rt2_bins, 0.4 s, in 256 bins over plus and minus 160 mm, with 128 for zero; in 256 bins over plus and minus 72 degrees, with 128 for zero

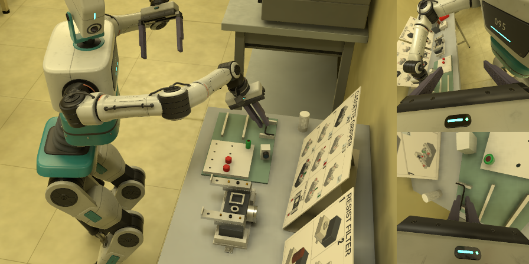R 650 -81 38, 49 0 -87, -85 19 -48, 14. L 303 60 261, 1 -78 -63, -92 25 -32, 128. Base. Camera 368 -1552 1269, 3 76 -65, 100 -5 -2

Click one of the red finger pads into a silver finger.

0 87 88 150 109 146 167 227 128 128 128 128 128 128 0 128 128 128
